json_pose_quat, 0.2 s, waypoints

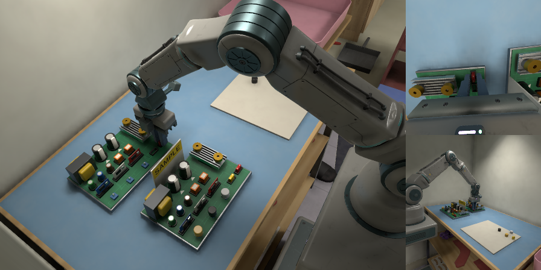R 640 72 41, 0 0 -100, -100 5 0, 15. Base. Camera 164 503 774, 39 -52 -76, -84 -54 -6
{"arm": {"position": [0.640, 0.072, 0.041], "rotation": [0.001, 0.688, -0.725, 0.000], "gripper": 0.015}, "base": [0.000, 0.000, 0.000]}

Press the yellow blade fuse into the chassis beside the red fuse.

{"arm": {"position": [0.639, 0.071, 0.046], "rotation": [0.002, 0.689, -0.725, -0.001], "gripper": 0.021}}
